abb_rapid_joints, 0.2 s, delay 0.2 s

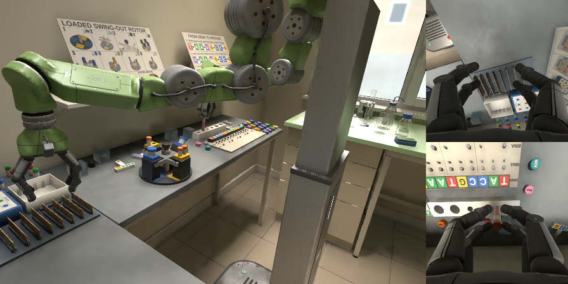R joints 14 12 44 46 45 -126 -59, 570 -316 144, 0 0 -100, 0 100 0, 13, tips 19 -15 146, 18 14 147, -18 17 147, -18 -17 148. L joints 57 1 73 26 43 -124 -122, 342 603 185, -1 0 -100, 31 95 0, 63, tips 18 39 146, 18 -40 146, -18 -40 147, -18 39 146. Torso joints 814. Base. Camera -255 838 527, 52 -78 -35, -82 -58 7
T_ROB_R: MoveAbsJ [13.7,12.3,43.6,45.5,44.7,-126.5,-58.9], vmax, fine, tool0;
T_ROB_R: g_MoveTo 13.0;
T_ROB_R: Set_thumb [18.9,-14.8,146.2];
T_ROB_R: Set_index [18.4,14.2,146.6];
T_ROB_R: Set_middle [-18.4,16.6,147.5];
T_ROB_R: Set_ring [-18.4,-17.2,147.6];
T_ROB_L: MoveAbsJ [57.2,1.1,73.2,25.7,43.3,-124.5,-122.0], vmax, fine, tool0;
T_ROB_L: g_MoveTo 63.0;
T_ROB_L: Set_thumb [18.3,39.3,146.4];
T_ROB_L: Set_index [18.4,-39.7,146.5];
T_ROB_L: Set_middle [-18.4,-39.7,146.8];
T_ROB_L: Set_ring [-18.4,39.5,146.4];
Set_torso [813.5];
Set_base [0.0,0.0,0.0];

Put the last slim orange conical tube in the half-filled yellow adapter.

T_ROB_R: MoveAbsJ [13.9,6.8,53.6,46.8,51.2,-136.3,-54.6], vmax, fine, tool0;
T_ROB_R: g_MoveTo 13.6;
T_ROB_R: Set_thumb [18.9,-15.0,146.3];
T_ROB_R: Set_index [18.4,14.6,146.7];
T_ROB_R: Set_middle [-18.4,10.5,145.3];
T_ROB_R: Set_ring [-18.4,-10.0,145.4];
T_ROB_L: MoveAbsJ [57.2,1.0,73.3,25.7,43.3,-124.5,-122.0], vmax, fine, tool0;
T_ROB_L: g_MoveTo 63.2;
T_ROB_L: Set_thumb [18.3,39.5,146.4];
T_ROB_L: Set_middle [-18.4,-39.4,146.7];
T_ROB_L: Set_ring [-18.4,39.8,146.4];
Set_base [0.0,-0.1,0.0];
